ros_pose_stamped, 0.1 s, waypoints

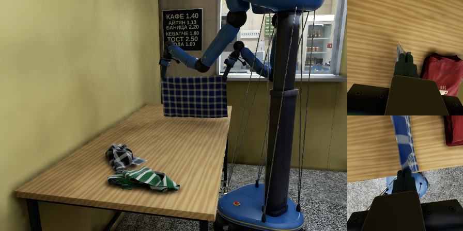R 320 47 1134, 27 30 -92, 65 -76 -6, 3. L 666 341 1135, 30 7 -95, 62 -77 14, 2. Base. Camera -1077 1521 1359, 78 -57 -25, -59 -81 -2
right_pose: {position: {x: 0.3204, y: 0.0466, z: 1.1340}, orientation: {x: -0.920, y: -0.333, z: -0.182, w: 0.096}}
right_gripper: {position: 0.0025}
left_pose: {position: {x: 0.6662, y: 0.3406, z: 1.1347}, orientation: {x: 0.928, y: 0.337, z: 0.155, w: 0.019}}
left_gripper: {position: 0.0025}
base: {forward: 0.0000, left: 0.0000, turn_left: 0.000}

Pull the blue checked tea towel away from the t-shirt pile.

right_pose: {position: {x: 0.2903, y: 0.0818, z: 1.1589}, orientation: {x: -0.912, y: -0.332, z: -0.196, w: 0.140}}
right_gripper: {position: 0.0009}
left_pose: {position: {x: 0.6360, y: 0.3759, z: 1.1595}, orientation: {x: 0.923, y: 0.337, z: 0.187, w: 0.010}}
left_gripper: {position: 0.0000}
base: {forward: 0.0001, left: 0.0005, turn_left: -0.001}
